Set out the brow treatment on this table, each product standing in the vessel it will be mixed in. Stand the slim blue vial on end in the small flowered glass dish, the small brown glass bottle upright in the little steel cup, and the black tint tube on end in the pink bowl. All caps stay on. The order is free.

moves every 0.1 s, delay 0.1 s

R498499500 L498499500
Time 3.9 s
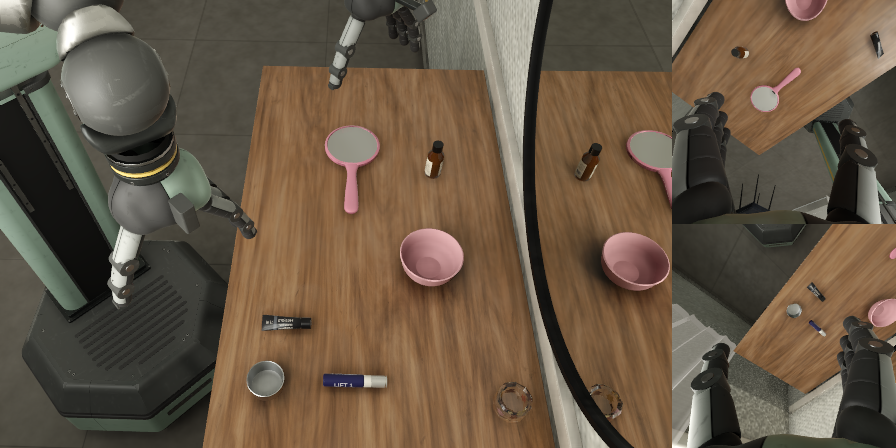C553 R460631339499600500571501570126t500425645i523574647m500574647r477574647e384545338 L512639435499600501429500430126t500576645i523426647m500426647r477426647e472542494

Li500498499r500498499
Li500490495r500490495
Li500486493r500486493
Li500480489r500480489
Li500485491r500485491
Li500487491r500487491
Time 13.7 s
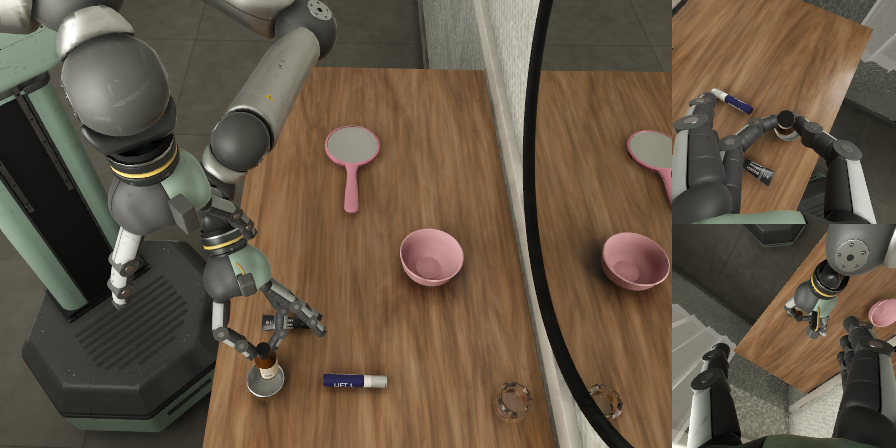C553 R460631339499600500571501570126t500425645i523574647m500574647r477574647e384545338 L475689339529575440408504460014t500519644i523419644m500487646r477412641e487639452

hold
hold
hold
hold
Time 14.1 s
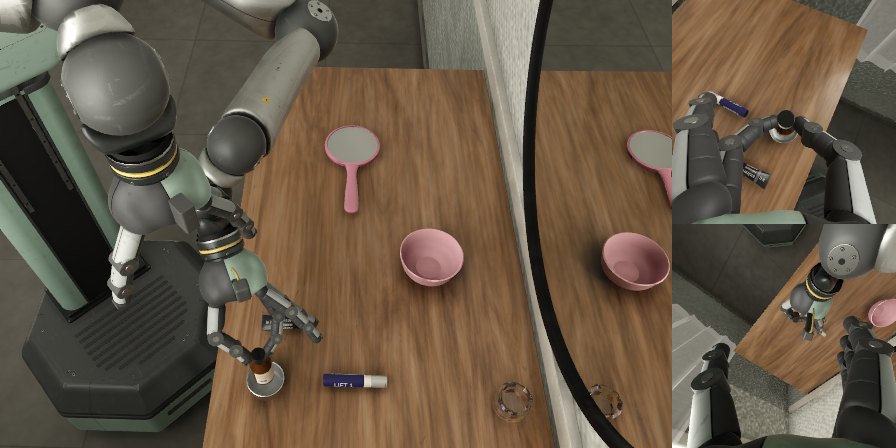C553 R460631339499600500571501570126t500425645i523574647m500574647r477574647e384545338 L474688338528575440408503461014t500519644i523419644m500487646r477412641e487638450

hold
L499501500500501499500e501497499
L499504500e503494499
L500509501e503492499
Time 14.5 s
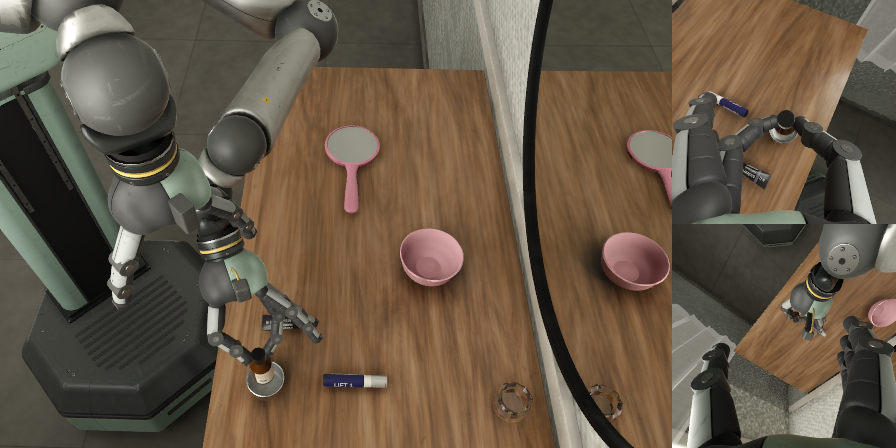C553 R460631339499600500571501570126t500425645i523574647m500574647r477574647e384545338 L474689338528575440408504462014t500519644i523419644m500487646r477412641e488637451

L500513501501500500500e504491498
L499515501e504490496
L499516501501500499500e504491496
L500514501e502494497
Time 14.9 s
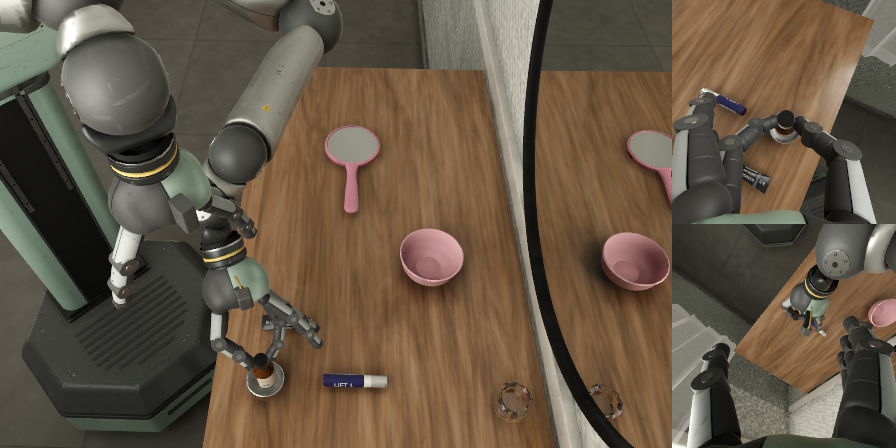C553 R460631339499600500571501570126t500425645i523574647m500574647r477574647e384545338 L474695338528575441408505462014t500519644i523419644m500487646r477412641e489633450

L499510500e502495498
L498506500e502495497
L499504501e502495497
hold
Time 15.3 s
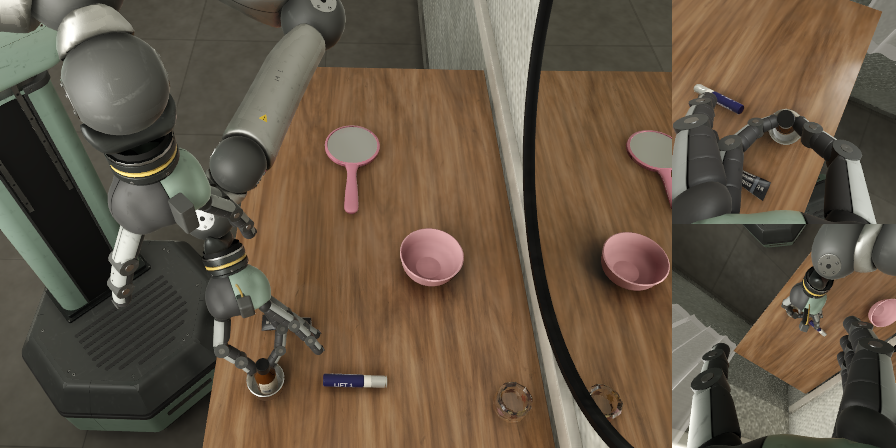C553 R460631339499600500571501570126t500425645i523574647m500574647r477574647e384545338 L474699338529575440408505462014t500519644i523419644m500487646r477412641e490631449

hold
L499502501t500493498m500511496r500499499
L499500501t500498500m500504499r500499500e502494496
L498499500t500501500m500499500e504491495
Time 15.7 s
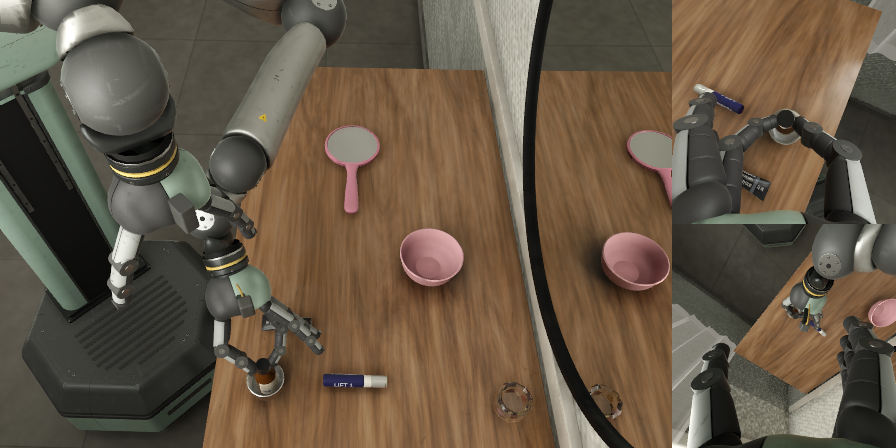C553 R460631339499600500571501570126t500425645i523574647m500574647r477574647e384545338 L474699338529575441408505462014t500519644i523419644m500487646r477413641e491629448

Lr500499499e502493494
Lt500501500
Lt500501500m500500499
Lt500503500m500498500
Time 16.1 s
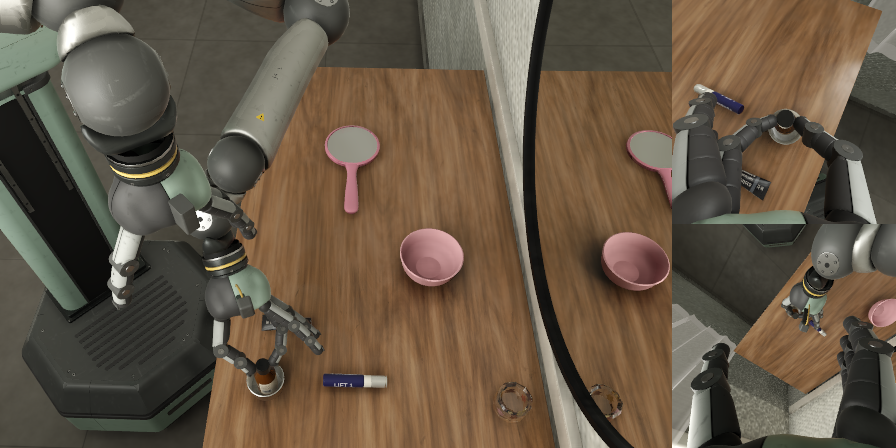C553 R460631339499600500571501570126t500425645i523574647m500574647r477574647e384545338 L474699338529575441408505462018t500520644i523419644m500485647r477413641e491627447

Lt500507500i500493496m500492500r500496498
Lt500507500i500487492m500491500r500490493
Lt500504500i500483489m500494500r500489492
hold
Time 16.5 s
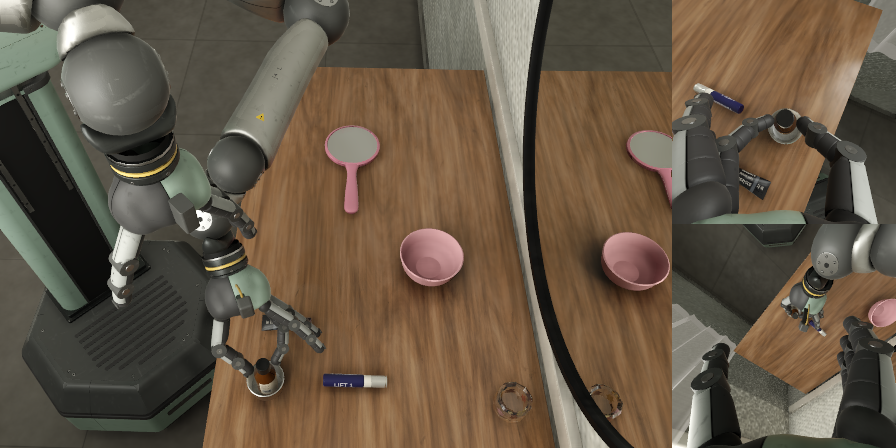C553 R460631339499600500571501570126t500425645i523574647m500574647r477574647e384545338 L474699338529575441408505462030t500526644i523411639m500478646r477407637e491627447

L498498502t500503500i500491492m500496500r500493494
L497497504t500504500i500495495m500495500
L496493507t500503500i500496496
L494489510i500498498r500498498
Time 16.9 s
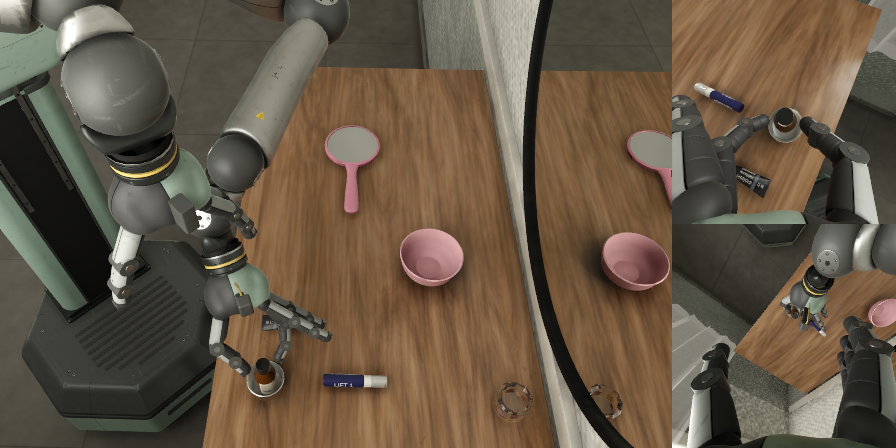C553 R460631339499600500571501570126t500425645i523574647m500574647r477574647e384545338 L473698339529575441408505462038t500529645i523402633m500473646r477399631e492627448

L493483513
L492478514
L493476512i500498498
L494478509
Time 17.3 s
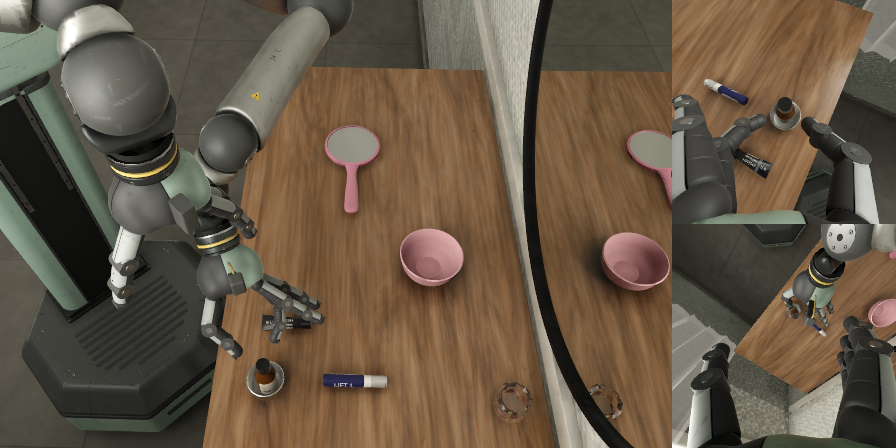C553 R460631339499600500571501570126t500425645i523574647m500574647r477574647e384545338 L471692344529575441408505462040t500530645i523403634m500472646r477398629e493625451

L496483505500500500500
L498488502i500496496
L499492500
hold
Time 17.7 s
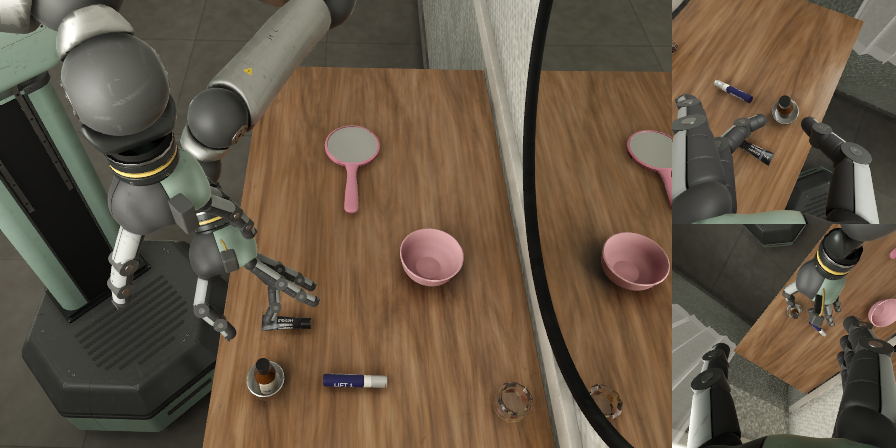C553 R460631339499600500571501570126t500425645i523574647m500574647r477574647e384545338 L470684347529575441408505462040t500530645i523405636m500472646r477398629e494622451

hold
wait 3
L498500500
hold
hold
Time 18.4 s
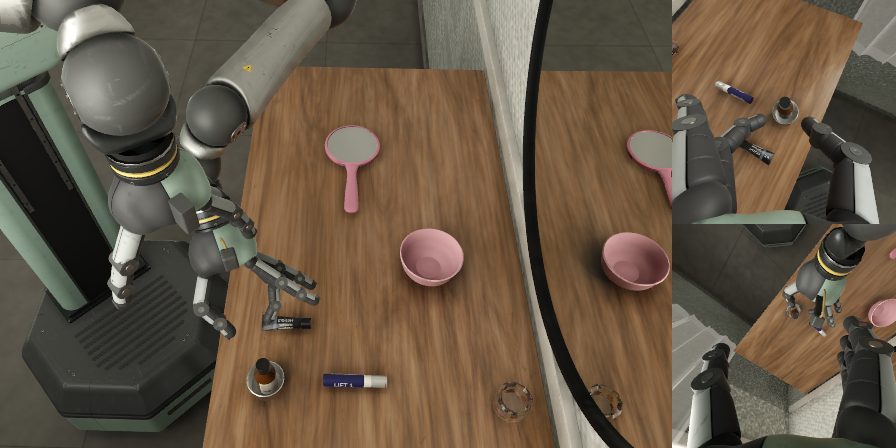C553 R460631339499600500571501570126t500425645i523574647m500574647r477574647e384545338 L470684347529575441408505462040t500530645i523405635m500472646r477398629e494622450

hold
R498498500 L498498500
R498493500e502495500 L498493500e500493500
R498486500e502488500 L499486500e500485500
R498480501e502482500 L499479500e500479500
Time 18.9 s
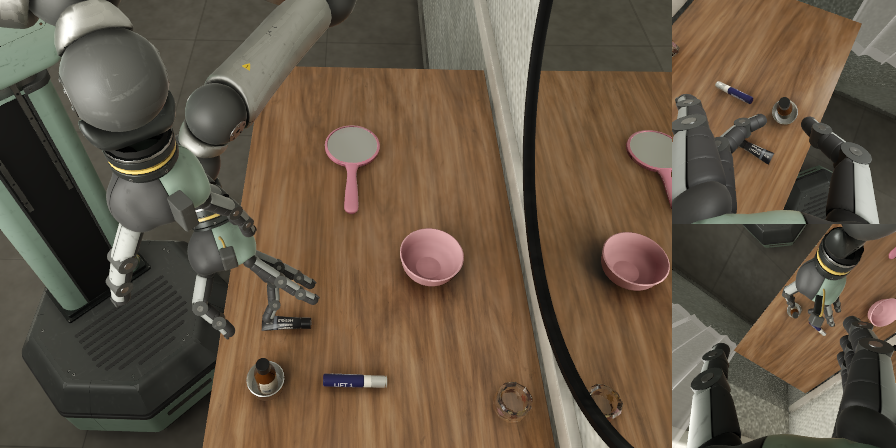C553 R460628339499600500571501570126t500425645i523574647m500574647r477574647e384542338 L470681347529575441408505462040t500530645i523405635m500472646r477398629e494618450

R498476501e502480502 L498475501e500477499
R498472500e502478503 L498471500e501475498
R498474500e502479503 L499473500e500477498
R498477500e502480501 L499476500e500479499
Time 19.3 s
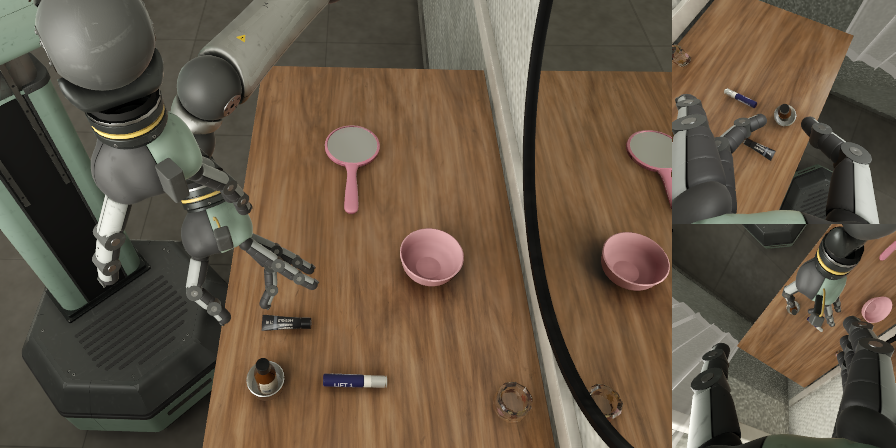C553 R460617339499600500571500570126t500425645i523574647m500574647r477574647e383532339 L470670347529575441408505462040t500530645i523405635m500472646r477398629e494608450

R498479500e502481500 L498479500e500480500
R498478500e502480501 L498478500e500479500
R498478500e502481501 L499478500e500479500
R498480501e502482500 L499480500e500480500
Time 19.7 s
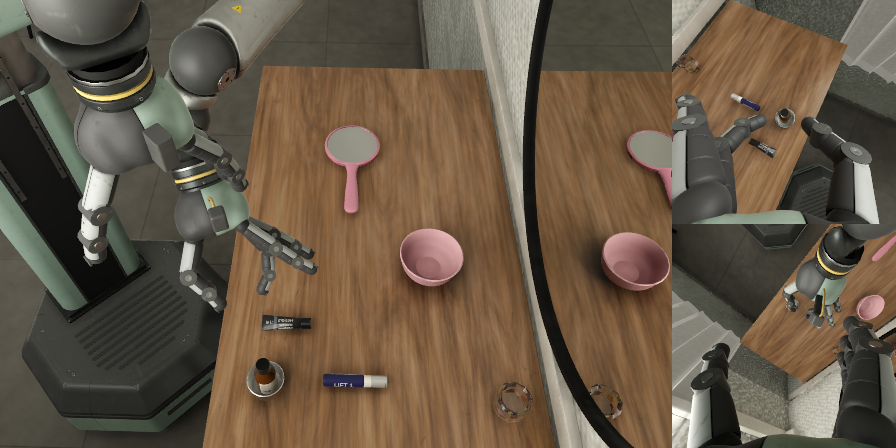C553 R460608339499600500571501570126t500425645i523574647m500574647r477574647e383523339 L470661347529575441408505462040t500530645i523405635m500472646r477398629e494599450

R498479501e502481500 L499479500e500479500
R498478500e502480501 L498478500e500479500
R498479500e502481500 L498478500e500479500
R498483500e503483499 L498482500e499481501
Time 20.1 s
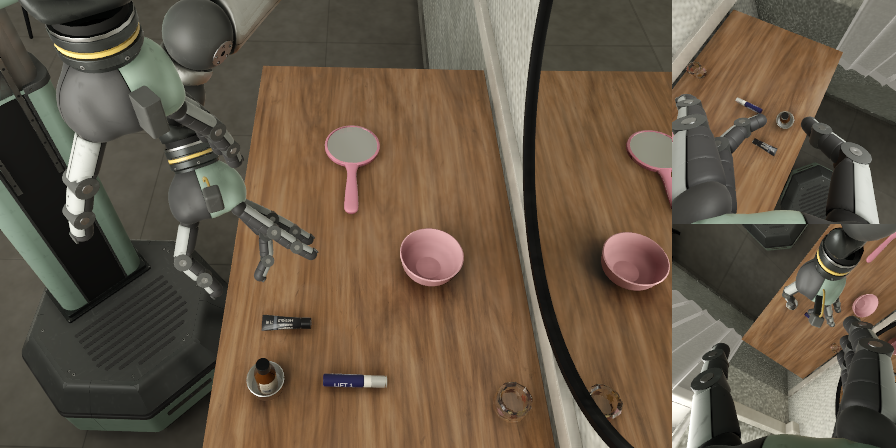C553 R460599339499600500571500570126t500425645i523574647m500574647r477574647e383513339 L470652347529575441408505462040t500530645i523405635m500472646r477398629e494590450

R498489500e503488498 L498489500e499487501
Re502496500 L499495500
hold
hold
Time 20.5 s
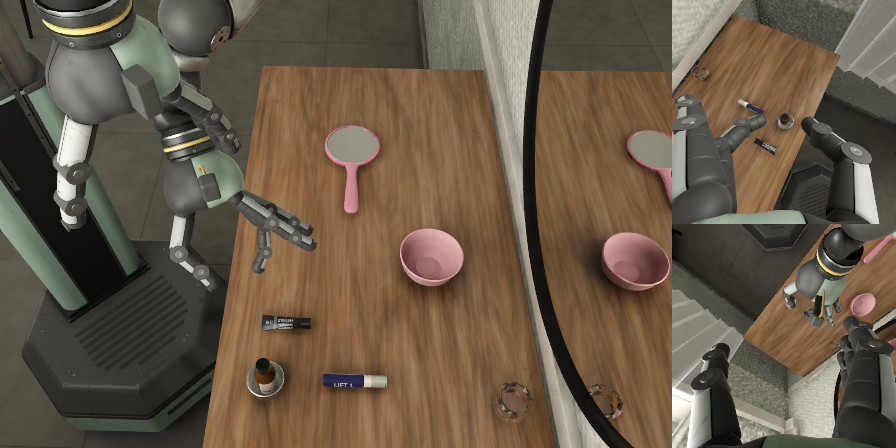C553 R460596339499600500571500570126t500425645i523574647m500574647r477574647e384510338 L470650347529575441408505462040t500530645i523405635m500472646r477398629e494587450

hold
hold
hold
L500497499499499500500
L505494497498497501500
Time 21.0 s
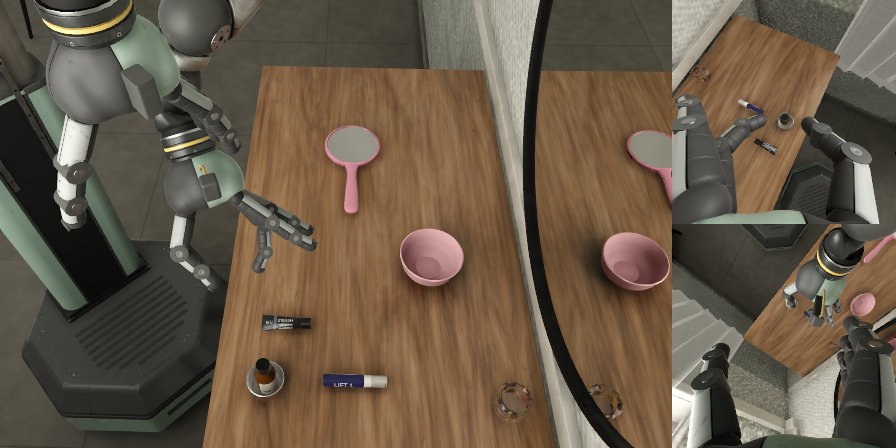C553 R460596339499600500571500570126t500425645i523574647m500574647r477574647e384510338 L470649346529575440408505461040t500530645i523405635m500472646r477398629e494587450

L511491495496495502500
L518486493495492502500e501502506
L524482492493490503500e500504509
L531478491491487504500e500504510
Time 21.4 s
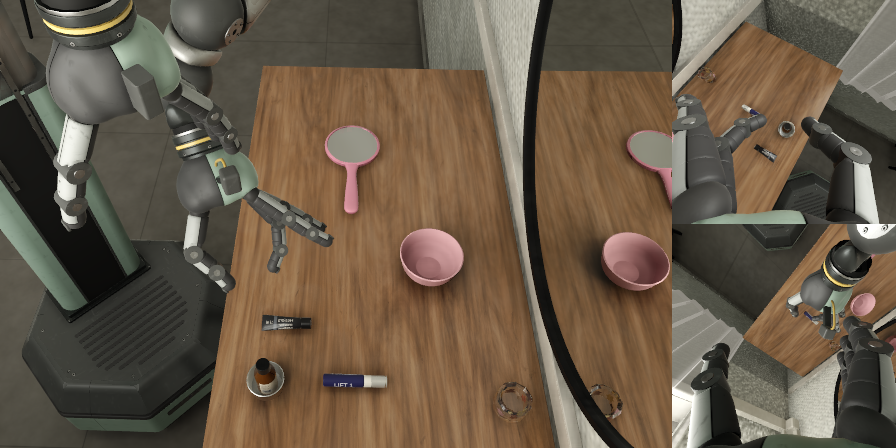C553 R460596339499600500571501570126t500425645i523574647m500574647r477574647e384510338 L478644343533572438413498451040t500530645i523405635m500472646r477398629e494587453

L538475490489484505500e500504510
L543473491487482507500e499504511
L543476490486480510500e498508508
L537485487486478516500e495515500
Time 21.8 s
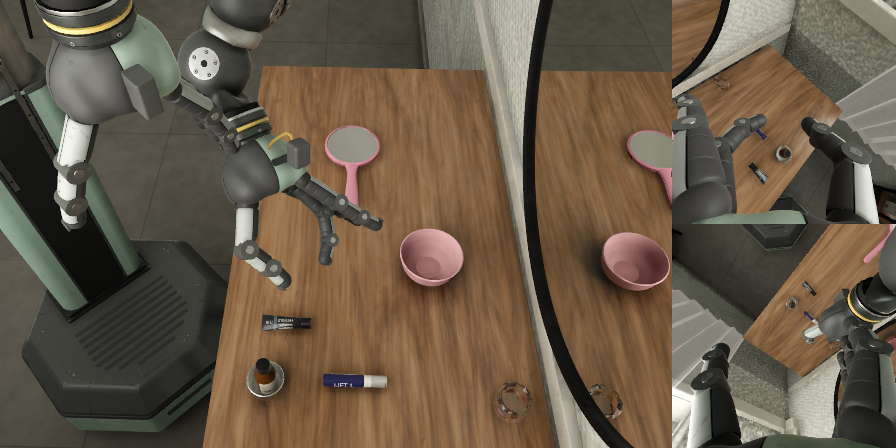C553 R460596339499600500571501570126t500425645i523574647m500574647r477574647e384510338 L496633339542564436429479432040t500530645i523405635m500472646r477398629e494589458

L526500481486477523500e490523489
L513517477486476530500e485531482
L503530476488475535500e480535477
L502533478491474534500e477533472
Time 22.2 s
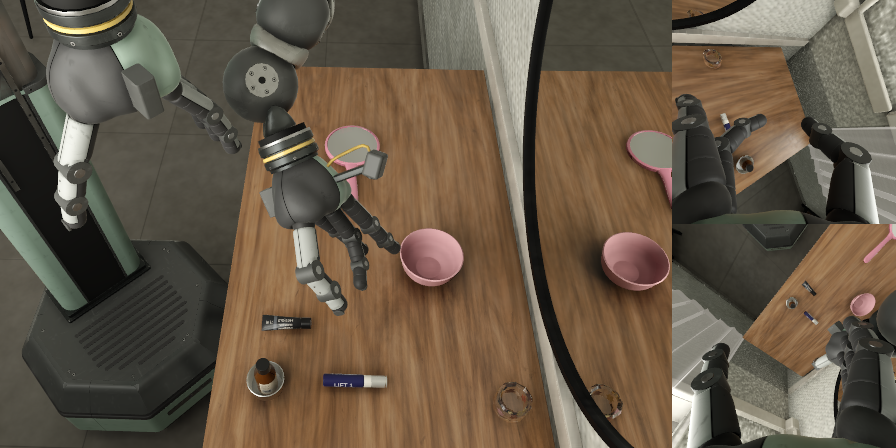C553 R460596339499600500571501570126t500425645i523574647m500574647r477574647e384510338 L504638332538568437467446422040t500530645i523405635m500472646r477398629e490597454

L511528483496472525500e478525467
L525515489503473511500e481512460
L535497495510477497500e485498455
L535483500515481490500e487487453
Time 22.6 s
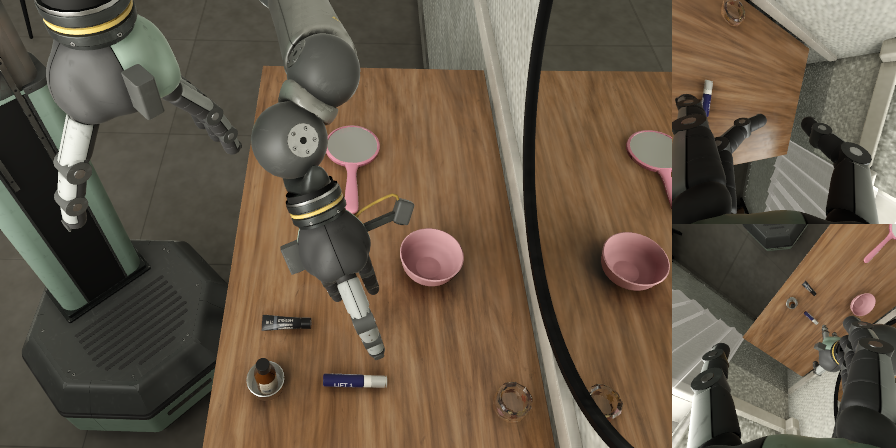C553 R460596339499600500571501570126t500425645i523574647m500574647r477574647e384510338 L515647325543577453518442420040t500530645i523405635m500472646r477398629e480607435

L530473504518483486500e487481452
L522467507519485485500e486477454
L514463510521487486500
L508458511522488486500
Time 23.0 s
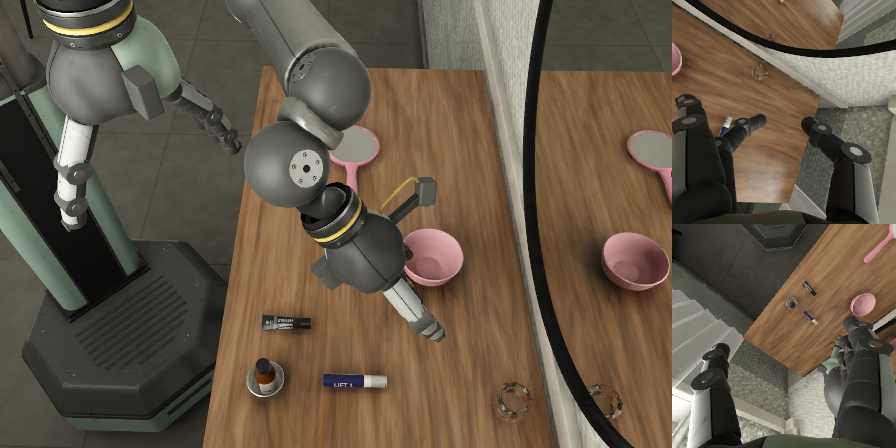C553 R460596339499600500571501570126t500425645i523574647m500574647r477574647e384510338 L527635329564576487528461412040t500530645i523405635m500472646r477398629e474599416

L505455513523490487500
L506457516522493493500
L509469520518496504500
L512486523512499515500e501465487
